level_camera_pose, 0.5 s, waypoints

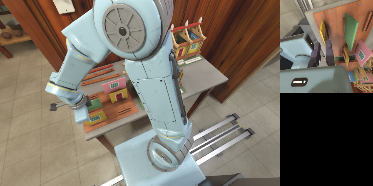R -239 500 247, 1 100 0, -41 1 91, 16. Base. Camera 611, 0 81 58, 100 0 0
R440625312501600500459501591016 B500500500

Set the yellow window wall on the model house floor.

R441633311500600500459500591013
